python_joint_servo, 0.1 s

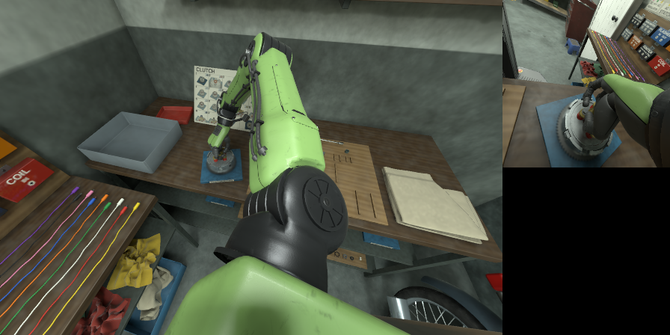R joints -61 117 71 60 59, 392 -472 97, -12 2 -99, 34 94 -2, 0, tips 12 36 105, 25 57 108, 7 44 70, -10 41 62. Torso joints 748. Base. Head -66 52. Camera 80 -69 646, 25 -56 -79, -91 -41 0
arm.servo_j([-1.061, 2.044, 1.242, 1.039, 1.021])
arm.gripper.move(0.000)
arm.move_thumb(0.012, 0.036, 0.105)
arm.move_index(0.025, 0.057, 0.108)
arm.move_middle(0.007, 0.044, 0.070)
arm.move_ring(-0.010, 0.041, 0.062)
torso.move(0.748)
base.move(0.000, 0.000, 0.000)
head.move(-1.153, 0.909)

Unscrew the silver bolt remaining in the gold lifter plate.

arm.servo_j([-1.062, 2.044, 1.241, 1.039, 1.020])
arm.gripper.move(0.005)
arm.move_thumb(0.015, 0.032, 0.105)
arm.move_index(0.021, 0.060, 0.108)
